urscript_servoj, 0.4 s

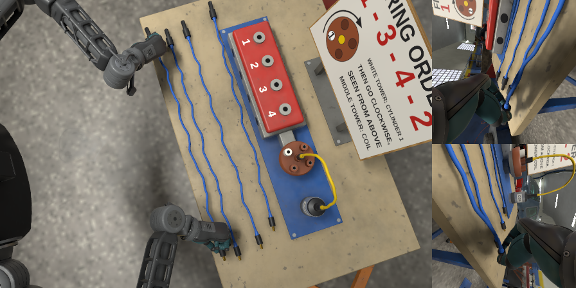R joints 82 61 -103 120 -158 95 -127, 511 -366 895, 0 -72 -70, 100 -3 2, 4, tips 15 33 124, 17 60 125, 7 44 63, -10 43 56. L joints 68 54 -88 121 18 -102 50, 509 312 897, 1 70 -72, -100 -1 -3, 7, tips 16 -32 124, 15 -62 125, 7 -45 63, -10 -42 56. Torso joints 298. Base. Camera 541 -216 1956, 5 14 -99, 95 -32 0
servoj([1.4269, 1.0643, -1.7923, 2.0984, -2.7543, 1.6540, -2.2204]) # right
rq_move(245) # right
set_thumb([0.015, 0.033, 0.124]) # right
set_index([0.017, 0.060, 0.125]) # right
set_middle([0.007, 0.044, 0.063]) # right
set_ring([-0.010, 0.043, 0.056]) # right
servoj([1.1933, 0.9509, -1.5292, 2.1060, 0.3130, -1.7888, 0.8728]) # left
rq_move(237) # left
set_thumb([0.016, -0.032, 0.124]) # left
set_index([0.015, -0.062, 0.125]) # left
set_middle([0.007, -0.045, 0.063]) # left
set_ring([-0.010, -0.042, 0.056]) # left
set_torso([0.298])
set_base([0.000, 0.000, 0.0000])

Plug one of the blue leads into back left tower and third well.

servoj([1.5332, 1.1150, -1.5926, 2.1088, -2.4151, 1.6203, -2.2157]) # right
rq_move(255) # right
set_thumb([0.018, 0.060, 0.113]) # right
set_index([0.021, 0.035, 0.114]) # right
set_middle([0.006, 0.044, 0.063]) # right
set_ring([-0.010, 0.042, 0.057]) # right
servoj([1.2710, 0.9285, -1.3245, 2.1112, 0.5799, -1.8420, 0.9809]) # left
rq_move(255) # left
set_thumb([0.018, -0.058, 0.113]) # left
set_index([0.020, -0.036, 0.114]) # left
set_ring([-0.010, -0.043, 0.056]) # left
set_base([0.000, 0.000, -0.0002])
